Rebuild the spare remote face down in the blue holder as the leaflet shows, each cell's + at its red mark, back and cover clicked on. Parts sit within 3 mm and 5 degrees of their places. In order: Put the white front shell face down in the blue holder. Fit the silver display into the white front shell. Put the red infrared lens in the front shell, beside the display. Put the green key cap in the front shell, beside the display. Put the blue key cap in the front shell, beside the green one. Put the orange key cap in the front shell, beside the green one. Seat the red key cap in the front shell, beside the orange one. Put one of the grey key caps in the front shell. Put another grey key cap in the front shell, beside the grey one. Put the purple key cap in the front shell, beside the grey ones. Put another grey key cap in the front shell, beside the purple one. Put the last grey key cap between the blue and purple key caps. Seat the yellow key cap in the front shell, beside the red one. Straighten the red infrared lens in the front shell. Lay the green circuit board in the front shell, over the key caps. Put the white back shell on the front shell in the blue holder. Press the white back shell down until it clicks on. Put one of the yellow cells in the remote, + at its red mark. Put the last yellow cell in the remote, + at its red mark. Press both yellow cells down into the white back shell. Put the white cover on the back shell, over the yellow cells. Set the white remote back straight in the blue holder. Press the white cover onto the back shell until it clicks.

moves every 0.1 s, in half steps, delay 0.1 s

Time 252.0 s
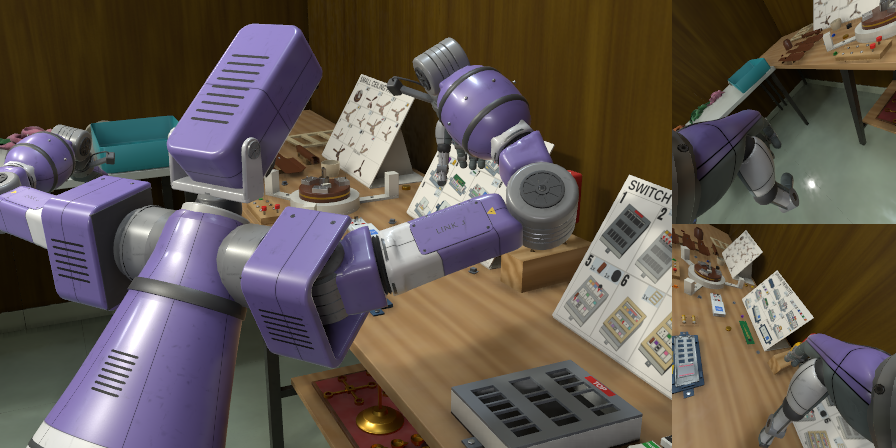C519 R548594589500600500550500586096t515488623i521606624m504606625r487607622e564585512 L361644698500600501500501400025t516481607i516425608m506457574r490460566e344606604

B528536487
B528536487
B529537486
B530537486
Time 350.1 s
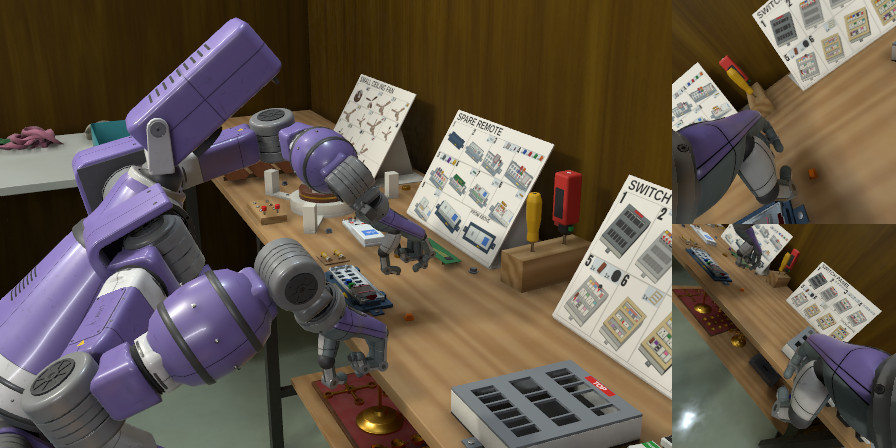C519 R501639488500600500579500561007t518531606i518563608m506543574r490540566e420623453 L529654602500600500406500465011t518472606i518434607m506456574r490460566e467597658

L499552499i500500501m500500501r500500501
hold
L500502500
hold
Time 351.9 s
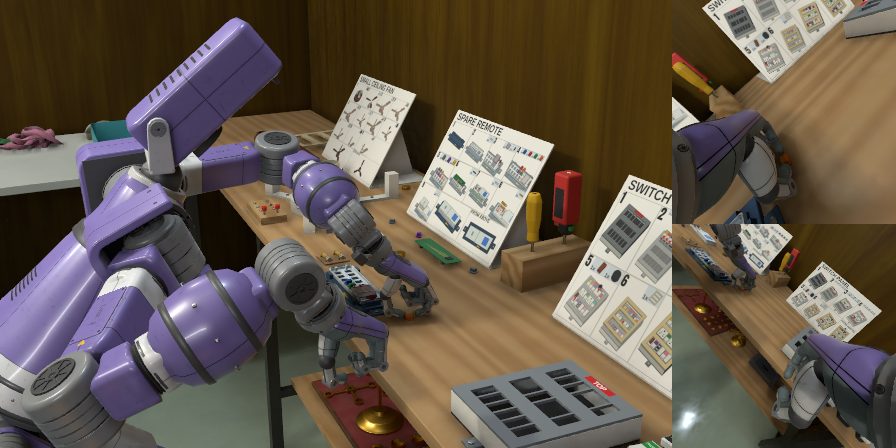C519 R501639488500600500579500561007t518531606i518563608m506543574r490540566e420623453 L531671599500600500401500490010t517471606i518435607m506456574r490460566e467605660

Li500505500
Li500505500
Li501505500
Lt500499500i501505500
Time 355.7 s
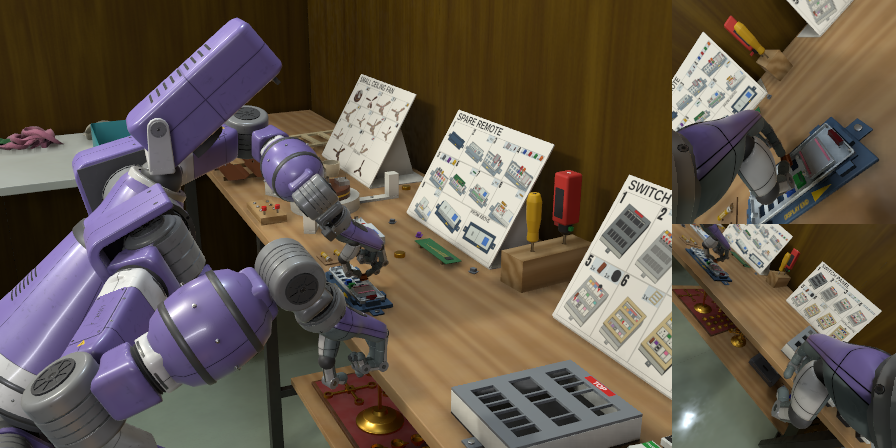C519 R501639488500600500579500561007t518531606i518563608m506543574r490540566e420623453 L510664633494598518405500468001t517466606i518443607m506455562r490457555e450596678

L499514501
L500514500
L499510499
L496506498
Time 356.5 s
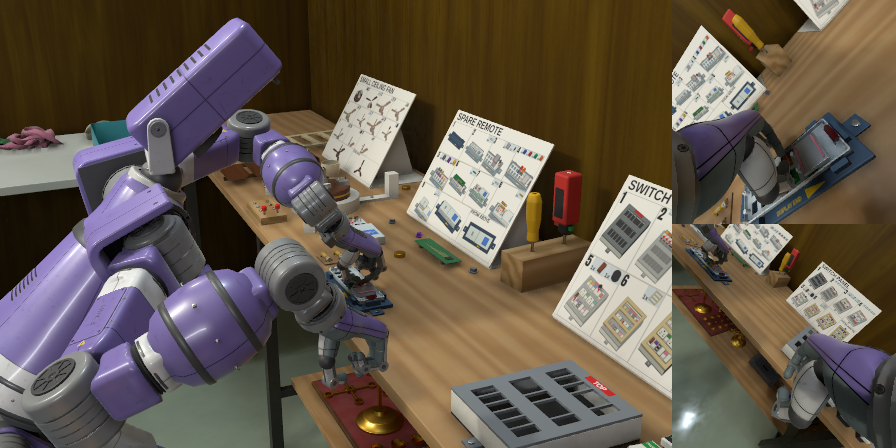C519 R501639488500600500579500561007t518531606i518563608m506543574r490540566e420623453 L509667633493598518406500466001t518466606i518443607m506455562r490457555e451597678

L501500499497500500500
L503502497
L503502497493500498500
L503500497492500497500
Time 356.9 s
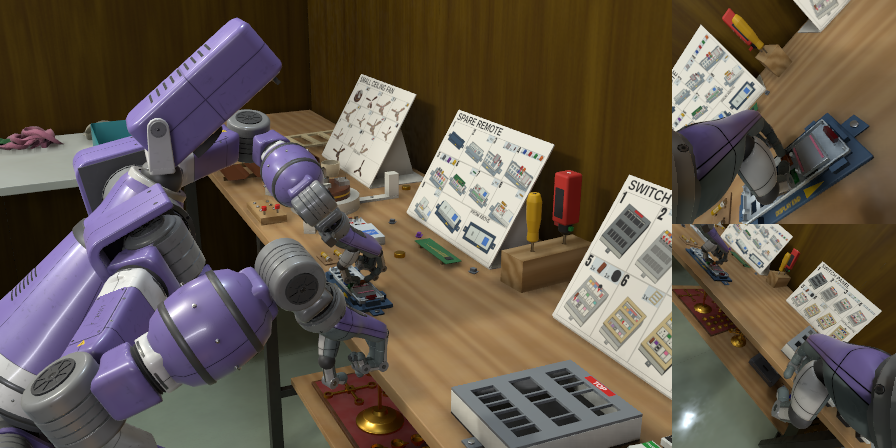C519 R501639488500600500579500561007t518531606i518563608m506543574r490540566e420623453 L510667632493598516406499466001t517466606i519443607m506455562r490457555e450598678

L501502499492500497500
L500502500492500497500
hold
hold
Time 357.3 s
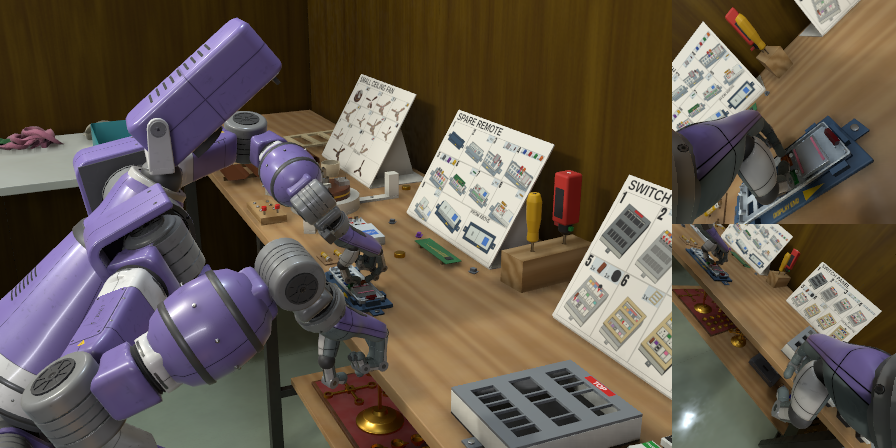C519 R501639488500600500579500561007t518531606i518563608m506543574r490540566e420623453 L510667632496599510406499466001t517466606i518443607m506455562r490457555e448599680

hold
hold
Lt502493497i501507497
Lt501497499i501503499
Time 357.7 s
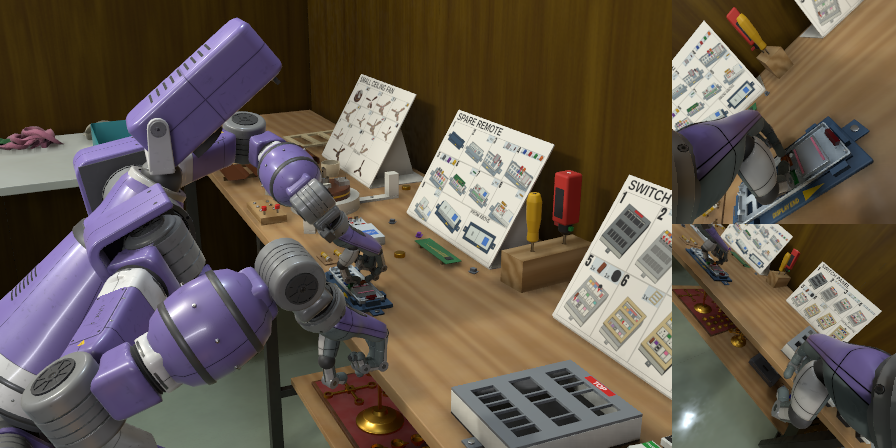C519 R501639488500600500579500561007t518531606i518563608m506543574r490540566e420623453 L510667632496599510406499466001t517466606i518443607m506455562r490457555e448599680

Lt500501500i500500499
Li500499500
Lt500502500i500498500
Lt500503500i500497500
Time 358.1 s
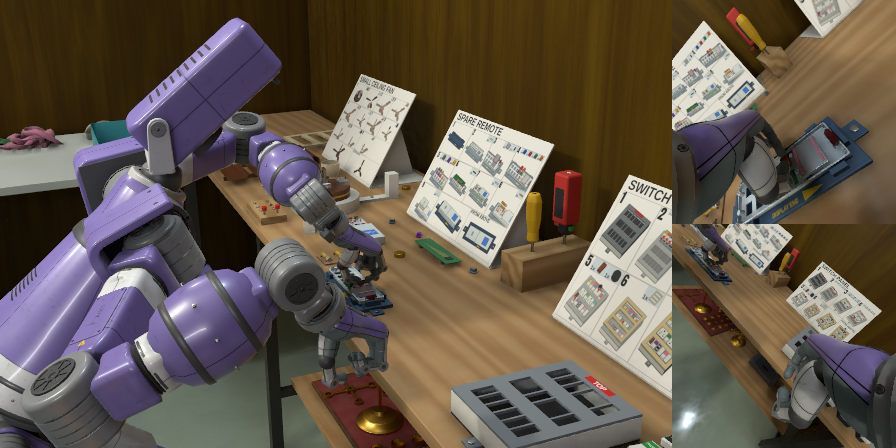C519 R501639488500600500579500561007t518531606i518563608m506543574r490540566e420623453 L510667632496599510406499466002t517466606i519442607m506455562r490457555e448599680

Li499497500
Lt500503500i499497500
Lt500503501i500499500
hold
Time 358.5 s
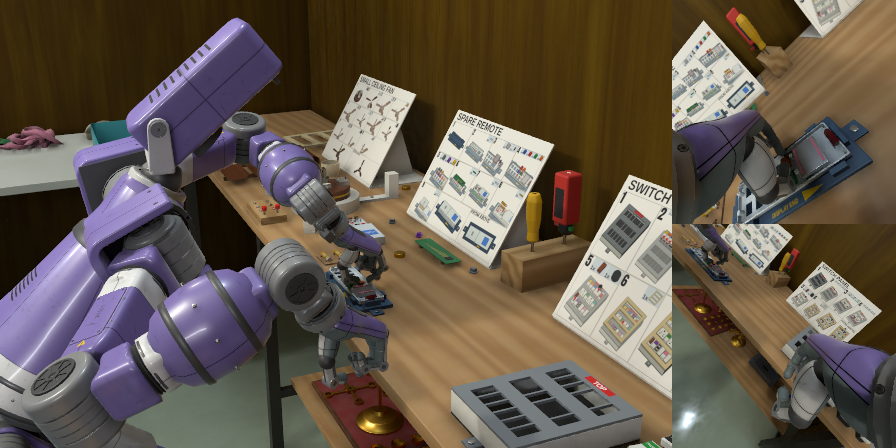C519 R501639488500600500579500561007t518531606i518563608m506543574r490540566e420623453 L510667632496599510406499466007t517469605i518439607m506455562r490457555e448599680

hold
hold
hold
hold
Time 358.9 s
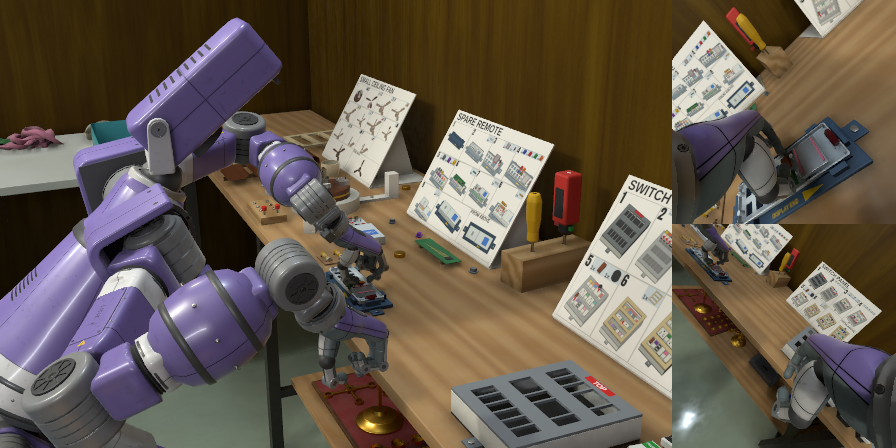C519 R501639488500600500579500561007t518531606i518563608m506543574r490540566e420623453 L510667632496599510406499466007t517469605i518439607m506455562r490457555e448599680

Lt500502502
hold
Rt500499500i500501500
R509500510499504499500 L500498500
R525500526499508499500 L500494500
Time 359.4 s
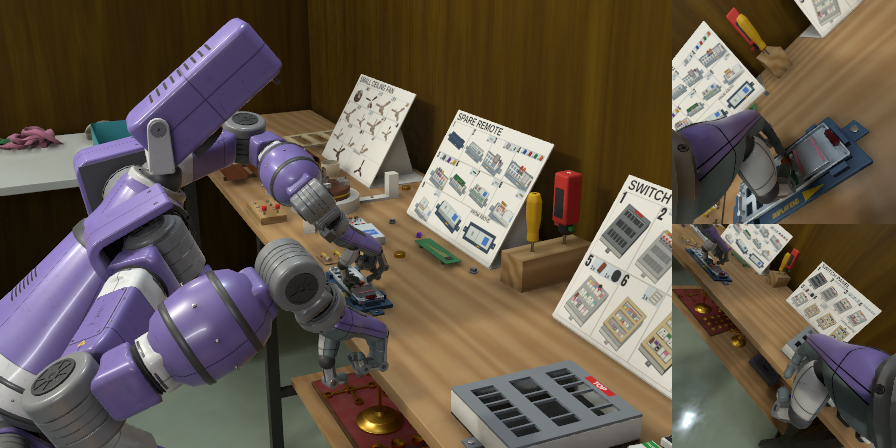C519 R502639489500600500580500561008t518530606i518563608m506543574r490540566e421623453 L510667632495599510406499466007t517469606i518439607m506455562r490457555e448599680

R548500551496514498500 L499478501499500499500e493486504
R571498574495522497500 L497460503t500499500i500499500m500501502r500501502e488474505
R588498590492526494500 L491440511t500498499m500501506r500501505e478462509
R596498599492530494500 L483426520500502500500r500501505
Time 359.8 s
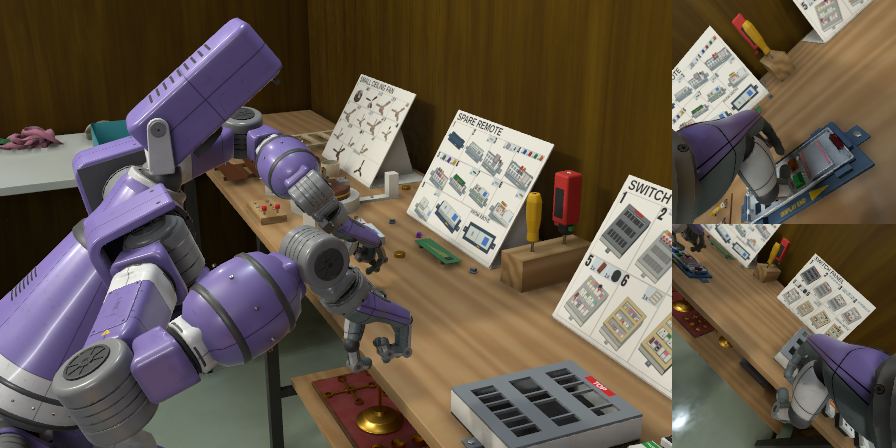C519 R515639502501600496587501549009t518530606i518564608m506543574r490540566e437615451 L509659633496599510406500466007t517470607i518438607m506456565r490458557e446594681

R597498604492530494500 L470428542497502500500i499499501m500500506r500501505
R598498605490532495500 L456442568497502500500m500500506r500501505
R597496604489530494500 L445468591497502500500m500500505r500501505
R600496604489530494500e653456589 L440486607497504500500m500500502e366518551
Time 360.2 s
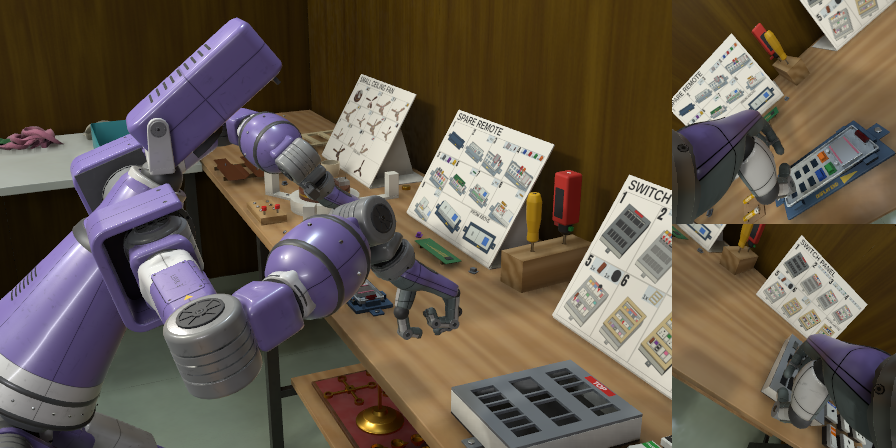C519 R536639523502599489596501529009t518530606i518564608m506544574r490540566e469604459 L501647646497600508405500467007t517469606i518437608m506457573r490459564e428592691

R597498601490530495500e635458602 L436498615497504500500m500500502e360530541
R595496595490530495500e619462614 L434500619497502500500e355536529
R573498577492524497500e586476597 L434500612497502500500
R553498554495516497500e554486570 L428498603496502498500
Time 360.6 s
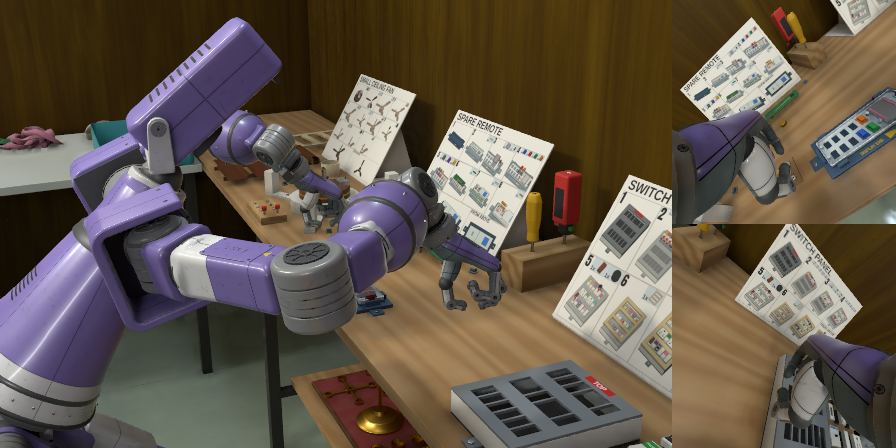C519 R554638542501598482600501510009t518530606i518564608m506544574r490540566e494597480 L488647669498600506405500469007t517469606i518437608m506457574r490459566e399598697

R529498530497510497500 L412494588
R511500509 L399490567497502500500
L387486547497504500500
L377484536497504500500
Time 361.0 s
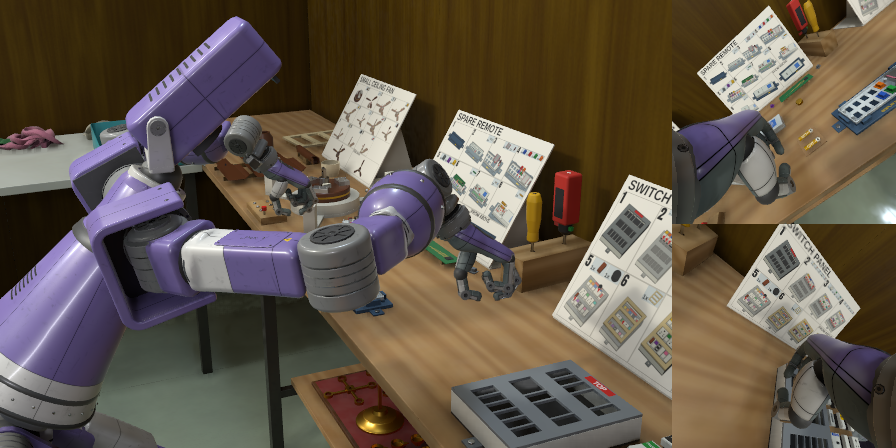C519 R558638545501598481600500505009t518530606i518564608m506544574r490540566e498596486 L468645684499600503404500471007t517469606i518437608m506457574r490459566e372609692

R500498500 L371482532497504500500
L369482530497502500500
L374484529496502501500e409552421
L385486527496502501500e429540426
